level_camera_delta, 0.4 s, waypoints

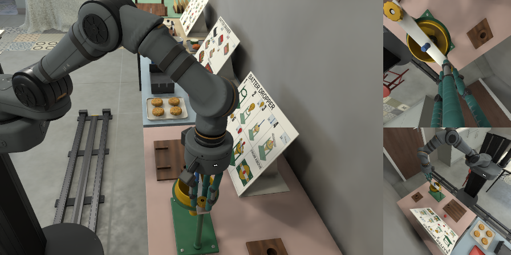R 55 574 467, 0 100 0, 97 0 22, 27. Base. Camera 1541, 3 60 80, 100 -5 0

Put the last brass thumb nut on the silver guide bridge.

R501502500500567500473 B500500500
